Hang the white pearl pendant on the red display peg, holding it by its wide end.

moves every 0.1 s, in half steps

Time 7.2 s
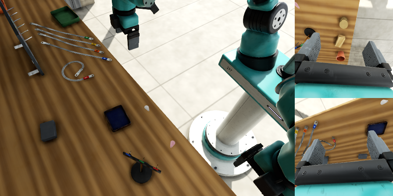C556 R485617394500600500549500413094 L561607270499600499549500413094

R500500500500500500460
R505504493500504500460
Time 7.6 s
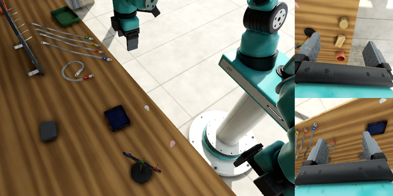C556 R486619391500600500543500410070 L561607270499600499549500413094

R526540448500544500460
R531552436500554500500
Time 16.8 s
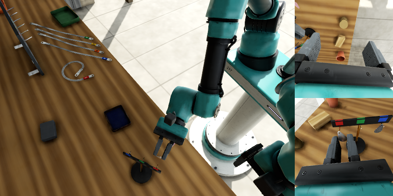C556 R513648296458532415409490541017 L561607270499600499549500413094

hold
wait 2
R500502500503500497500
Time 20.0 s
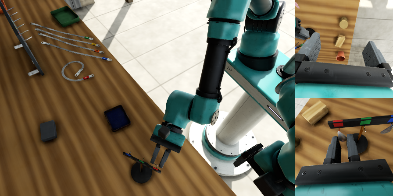C556 R512652292462548421408492539017 L561607270499600499549500413094

R498502494
R496500495
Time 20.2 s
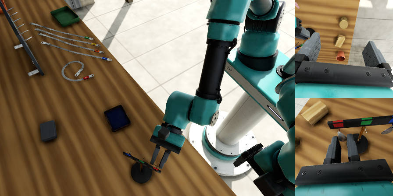C556 R512652291462548421408492539017 L561607270499600499549500413094

hold
hold
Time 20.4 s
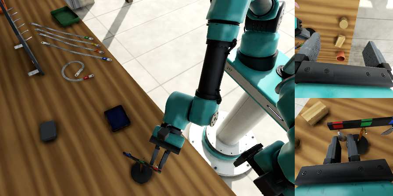C556 R511652291462548421408492539017 L561607270499600499549500413094

hold
R500500500500500500515
hold
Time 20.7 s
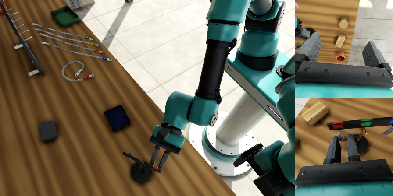C556 R511652291462548421408492539020 L561607270499600499549500413094

hold
hold
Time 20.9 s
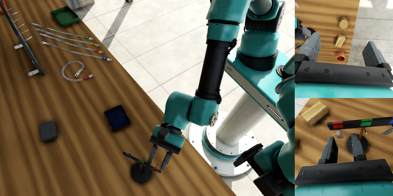C556 R511652291462548421408492539032 L561607270499600499549500413094

R503498503
R505496509
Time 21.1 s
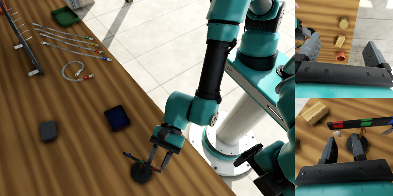C556 R512652291462548421408492539032 L561607270499600499549500413094

R513490524500500500540
R521482545500500500540
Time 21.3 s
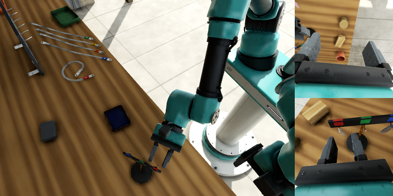C556 R513651293462548421408492539038 L561607270499600499549500413094

R530476562500500500540
R534472569500500500540
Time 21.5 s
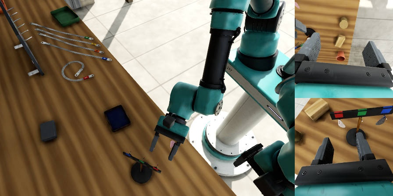C556 R516649300462548421408492539056 L561607270499600499549500413094

R528476560500500500538
R521484543
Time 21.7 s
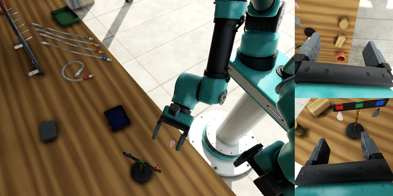C556 R519646306462548421408492539070 L561607270499600499549500413094

R511492522
hold
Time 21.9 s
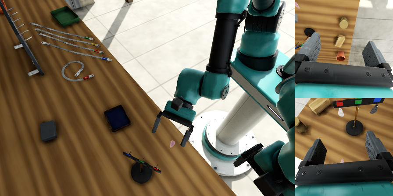C556 R521645310462548421408492539092 L561607270499600499549500413094

hold
hold
